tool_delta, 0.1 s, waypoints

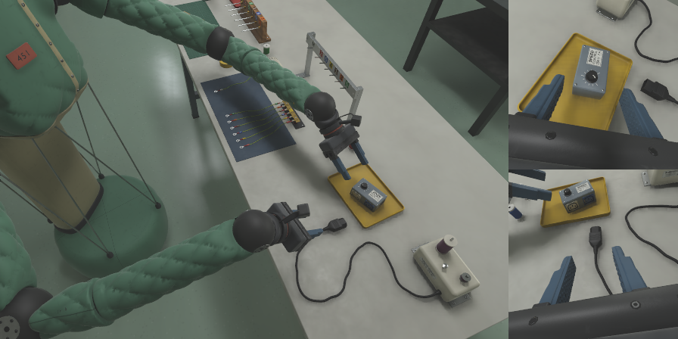R 143 779 404, 69 61 40, 50 1 -87, 48. L 299 815 604, 53 62 -58, -74 0 -67, 72. Camera 907, 0 81 59, 100 0 0

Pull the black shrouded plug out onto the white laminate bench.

R500500501500499500500 L511500466500500500500
